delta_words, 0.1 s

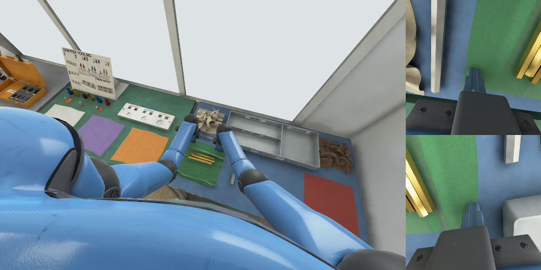R 107 882 417, 0 100 0, 32 0 95, 0. L -62 881 478, 0 100 0, -31 0 -95, 0. Base. Camera 896, 0 86 51, 100 0 0

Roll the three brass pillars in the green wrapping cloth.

R up 7 cw 1 open 4 L up 7 ccw 1 B500500500
